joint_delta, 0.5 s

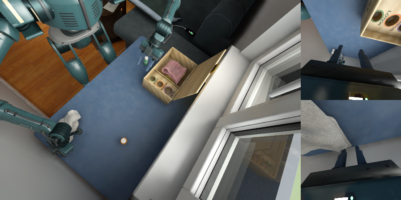R joints 71 58 -92 86 52 -82 115, 501 -457 772, 12 -49 -86, 98 21 1, 28. L joints 78 59 -78 119 98 -62 -22, 420 127 931, 12 -55 -83, 98 21 0, 50. Torso joints 337. Base. Camera 693 -198 1576, -15 33 -93, 64 75 17

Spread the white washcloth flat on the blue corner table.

R491512499516493504510500 L500500500499500500500500 B500500500
